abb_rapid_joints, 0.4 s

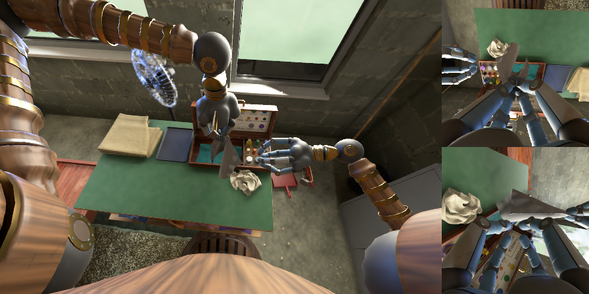R joints 102 50 -109 130 101 -65 -16, 449 -148 1094, 9 89 -44, 73 24 64, 32, tips 0 -26 179, 25 0 179, 0 26 179, -25 0 178. L joints 35 107 -91 132 102 -74 50, 460 28 1223, 0 -6 -100, -71 71 -4, 0, tips 0 10 180, 11 4 184, 1 -9 183, -10 -1 183. Torso joints 477. Camera 103 2 1707, 53 4 -85, 7 -100 0
T_ROB_R: MoveAbsJ [101.7,50.0,-108.9,129.6,101.1,-65.2,-15.7], vmax, fine, tool0;
T_ROB_R: g_MoveTo 32.3;
T_ROB_R: Set_thumb [0.0,-26.0,178.8];
T_ROB_R: Set_index [25.3,-0.2,178.5];
T_ROB_R: Set_middle [-0.1,25.9,178.7];
T_ROB_R: Set_ring [-25.2,-0.4,178.3];
T_ROB_L: MoveAbsJ [35.4,106.8,-91.1,131.9,101.7,-74.5,50.1], vmax, fine, tool0;
T_ROB_L: g_MoveTo 0.0;
T_ROB_L: Set_thumb [0.0,10.0,180.5];
T_ROB_L: Set_index [11.4,3.9,184.2];
T_ROB_L: Set_middle [0.6,-8.7,183.2];
T_ROB_L: Set_ring [-10.1,-1.2,183.1];
Set_torso [476.7];

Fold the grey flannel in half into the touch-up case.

T_ROB_R: MoveAbsJ [101.6,50.0,-109.0,129.7,101.0,-65.2,-15.6], vmax, fine, tool0;
T_ROB_R: g_MoveTo 32.2;
T_ROB_R: Set_thumb [0.0,-25.4,178.8];
T_ROB_R: Set_index [25.1,-0.2,178.4];
T_ROB_R: Set_middle [-0.1,25.2,178.6];
T_ROB_R: Set_ring [-24.9,-0.4,178.2];
T_ROB_L: MoveAbsJ [35.5,106.8,-91.1,131.9,101.7,-74.5,50.0], vmax, fine, tool0;
T_ROB_L: Set_thumb [0.0,-18.3,161.3];
T_ROB_L: Set_index [-35.8,0.4,152.2];
T_ROB_L: Set_middle [0.4,36.5,151.6];
T_ROB_L: Set_ring [33.3,0.2,151.7];
